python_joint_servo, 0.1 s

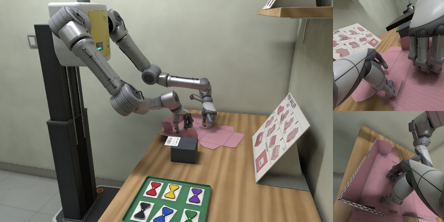R joints 40 17 -83 86 19 -43 39, 507 107 818, 1 0 -100, 56 83 0, 59, tips 12 13 134, 25 89 135, 6 89 135, -11 89 131. L joints 29 13 -9 61 66 -70 -64, 645 145 818, -5 -27 -96, -41 88 -22, 26, tips 15 -22 121, 17 -81 123, 7 -47 80, -11 -44 72. Torso joints 901. Base. Camera 667 -1251 1430, -17 92 -35, 98 17 -1
right.servo_j([0.702, 0.305, -1.452, 1.508, 0.329, -0.745, 0.677])
right.gripper.move(0.059)
right.move_thumb(0.012, 0.013, 0.134)
right.move_index(0.025, 0.089, 0.135)
right.move_middle(0.006, 0.089, 0.135)
right.move_ring(-0.011, 0.089, 0.131)
left.servo_j([0.514, 0.230, -0.150, 1.059, 1.160, -1.217, -1.120])
left.gripper.move(0.026)
left.move_thumb(0.015, -0.022, 0.121)
left.move_index(0.017, -0.081, 0.123)
left.move_middle(0.007, -0.047, 0.080)
left.move_ring(-0.011, -0.044, 0.072)
torso.move(0.901)
base.move(0.000, 0.000, 0.000)

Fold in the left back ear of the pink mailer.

right.servo_j([0.679, 0.293, -1.455, 1.461, 0.314, -0.708, 0.675])
right.gripper.move(0.045)
right.move_thumb(0.014, 0.026, 0.134)
right.move_index(0.025, 0.086, 0.135)
right.move_middle(0.006, 0.094, 0.137)
left.servo_j([0.422, 0.251, -0.128, 1.298, 1.054, -1.186, -0.939])
left.move_thumb(0.014, -0.022, 0.122)
left.move_index(0.016, -0.080, 0.123)
torso.move(0.899)
base.move(0.000, 0.000, -0.001)
